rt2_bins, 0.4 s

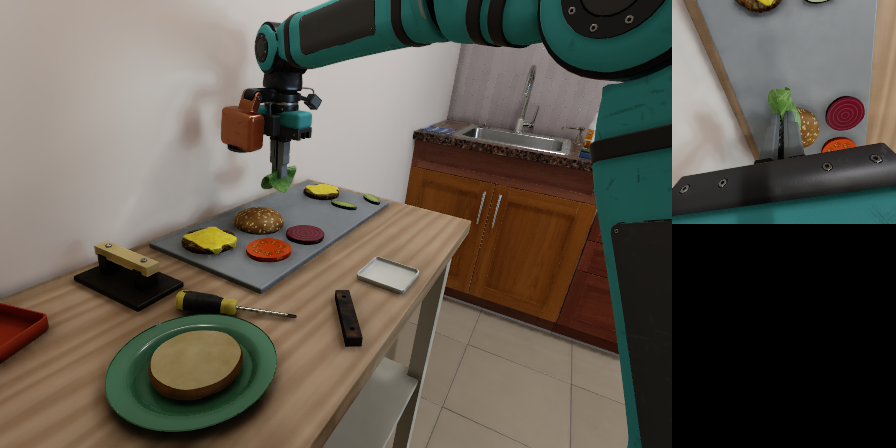R 711 -447 102, 0 0 -100, -99 16 0, 3. Camera 361 263 331, 27 -88 -39, -94 -33 9

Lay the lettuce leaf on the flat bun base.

0 108 198 127 128 128 128 249
